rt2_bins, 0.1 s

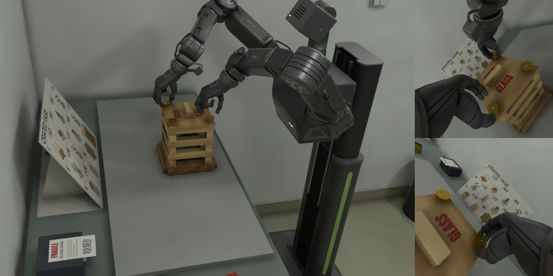R 526 -106 1052, 0 0 -100, 98 20 0, 18, tips 10 24 104, 20 56 105, 5 53 104, -8 36 47, -18 35 43. L 405 20 1080, 0 0 -100, -98 22 0, 36, tips 13 -15 104, 20 -63 105, 5 -63 106, -9 -33 55, -18 -33 50. Base. Camera 770 1274 1788, -24 -82 -53, -97 25 5

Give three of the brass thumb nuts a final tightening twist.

0 128 128 128 128 128 126 255 128 128 128 128 128 128 128 128 128 128 128 128 128 128 128 128 128 128 128 128 128 140 128 128 128 128 128 128 128 128 128 128 128 128 128 128 128 128 128 128
